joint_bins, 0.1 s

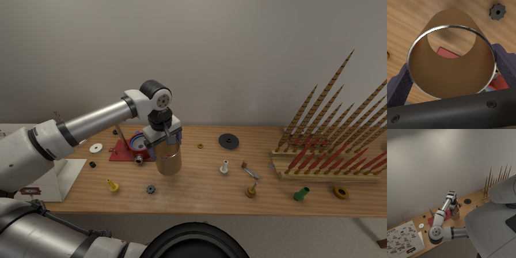R joints -81 102 81 127 75 90 93, 601 103 169, 0 0 -100, -65 76 0, 99. Torso joints 604. Base. Camera 252 1 618, 71 1 -70, 1 -100 0

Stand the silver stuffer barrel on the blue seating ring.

122 129 126 120 127 131 134 207 128 128 128 128
